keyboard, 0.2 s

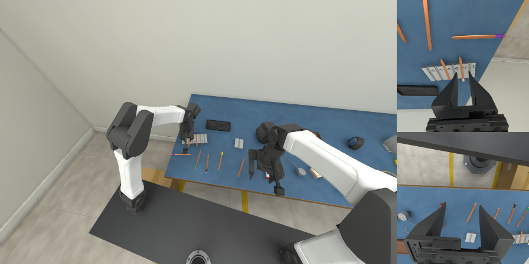R 260 558 193, 2 100 -5, -97 3 22, 75. L -63 634 446, -3 94 34, -100 -1 -6, 25. Camera 701, 0 78 63, 100 0 0

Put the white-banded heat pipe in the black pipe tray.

R> d1 f1 s2 L> a1 f2 w1 i1 q1
